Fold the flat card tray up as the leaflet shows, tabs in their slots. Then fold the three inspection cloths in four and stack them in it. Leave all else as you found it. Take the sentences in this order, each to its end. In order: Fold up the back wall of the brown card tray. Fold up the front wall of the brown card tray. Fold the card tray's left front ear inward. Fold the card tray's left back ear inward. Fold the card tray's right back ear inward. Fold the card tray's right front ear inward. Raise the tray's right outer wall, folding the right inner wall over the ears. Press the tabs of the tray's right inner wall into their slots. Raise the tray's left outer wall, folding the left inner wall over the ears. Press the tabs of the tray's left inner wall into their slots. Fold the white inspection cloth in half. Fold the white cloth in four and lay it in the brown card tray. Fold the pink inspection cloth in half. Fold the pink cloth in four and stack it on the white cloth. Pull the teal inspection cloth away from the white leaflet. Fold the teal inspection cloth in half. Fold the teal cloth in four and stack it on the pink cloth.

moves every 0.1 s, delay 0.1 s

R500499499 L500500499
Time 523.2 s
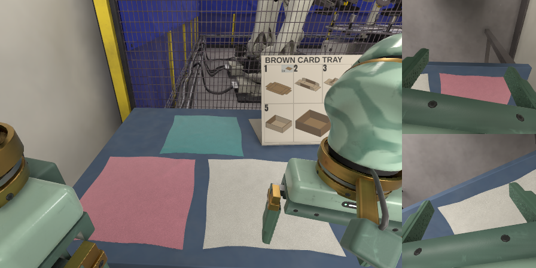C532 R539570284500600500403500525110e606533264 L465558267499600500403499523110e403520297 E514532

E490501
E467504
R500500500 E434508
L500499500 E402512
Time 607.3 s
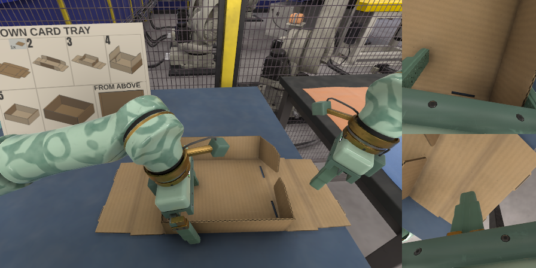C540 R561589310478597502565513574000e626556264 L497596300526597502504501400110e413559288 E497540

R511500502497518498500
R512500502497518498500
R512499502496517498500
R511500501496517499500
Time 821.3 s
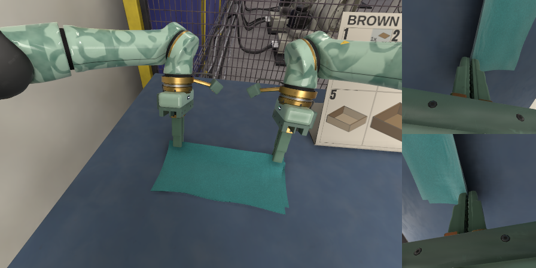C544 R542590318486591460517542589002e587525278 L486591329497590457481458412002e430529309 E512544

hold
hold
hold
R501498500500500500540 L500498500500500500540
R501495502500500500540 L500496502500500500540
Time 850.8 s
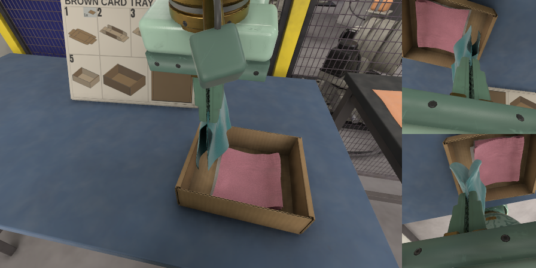C544 R507542322496598483598500480003e552500274 L502544299503598517402500520003e429494295 E512544

hold
hold
hold
hold
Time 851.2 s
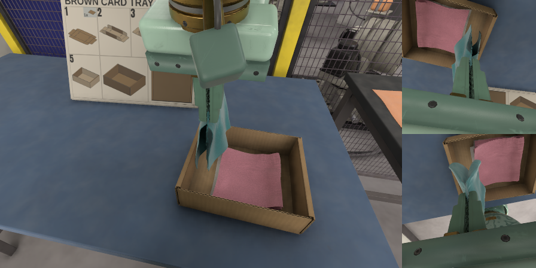C544 R507542322496598483598500480003e552500274 L502544299503598517402500520003e429494295 E512544

hold
hold
hold
hold
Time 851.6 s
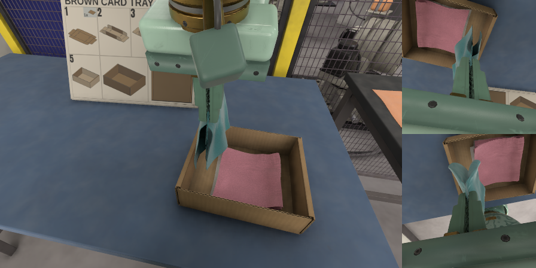C544 R507542322496598483598500480003e552500274 L502544299503598517402500520003e429494295 E512544

hold
hold
hold
hold
R500505501501501506500 L499505501501501506500
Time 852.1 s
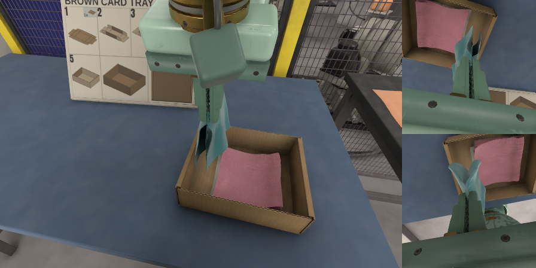C544 R507542322496598483598500480003e552500274 L502544299503598517402500520003e429494295 E512544

R500510502503503511500 L499510503503503511500
R502512503503503513500 L500512504504503513500
R501511503503503514500 L499512504503502514500
R499513502503502514500 L498513502503502514500
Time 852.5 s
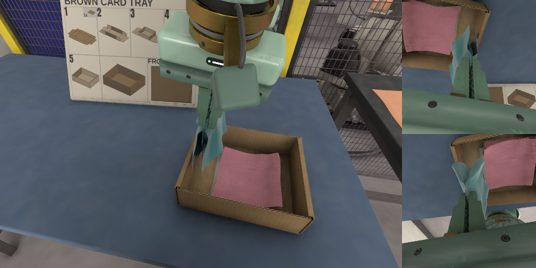C544 R507547323481597487596516477003e563502276 L502549301488597521404484523003e435492294 E512544

R498515500503501514500 L498514501504501513500
R498515499503500514500 L498515500504500513500
R498514499503500513500 L498514499503500512500
R499512499503500509500 L499511499502500509500
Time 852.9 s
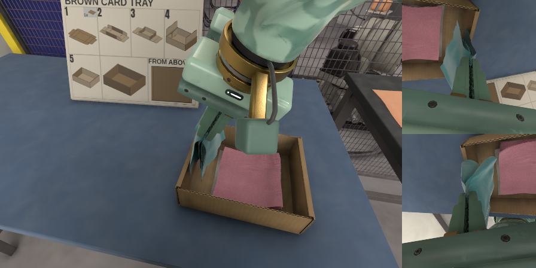C544 R507553323461592492590536477003e577510277 L501555301469592526410463523003e446490292 E512544

R499509499502500505500 L500508499502500505500
R499507499501500503500 L499507499501500503500
R500507499500500503500 L500508499501500503500
R501509500 L501510500
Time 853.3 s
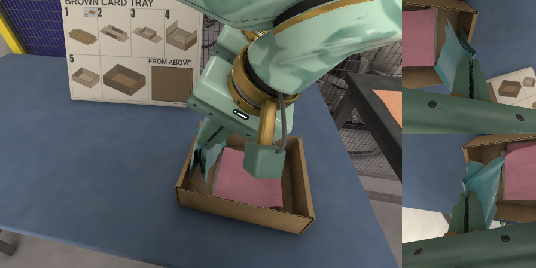C544 R506557323454588494587544478003e584516277 L501559301462588528413456522003e453490291 E512544

R503511499 L502511499500500501500
R510510497 L510509496
R519507494 L519507494
R525506492 L525507493
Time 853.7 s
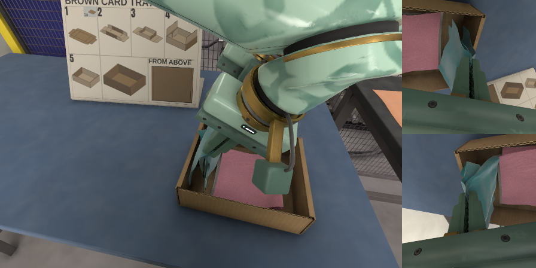C544 R510562322453588494587545478003e587519277 L505564301461588528414454522003e457492292 E512544

R527507492 L527508493
R527510493 L527510493
R527514492 L527513492
R526517492 L526517493
